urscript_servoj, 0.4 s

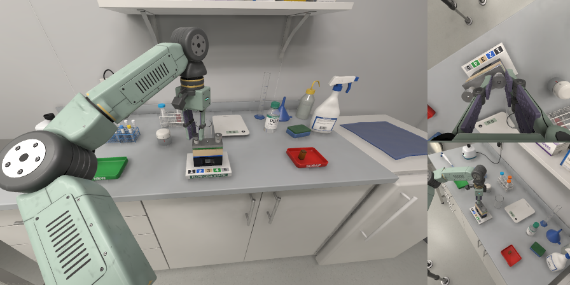R joints -30 111 64 90 66 114 158, 666 -152 150, 0 0 -100, 74 67 0, 24. Torso joints 572. Base. Camera 237 -34 419, 76 -32 -57, -39 -92 0
servoj([-0.5298, 1.9378, 1.1111, 1.5760, 1.1594, 1.9969, 2.7504])
rq_move(203)
set_torso([0.572])
set_base([0.000, 0.000, 0.0000])

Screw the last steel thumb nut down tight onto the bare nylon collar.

servoj([-0.5606, 1.9926, 1.1674, 1.5795, 1.1089, 1.9339, 2.3582])
rq_move(171)
set_torso([0.574])
set_base([0.000, 0.000, -0.0002])
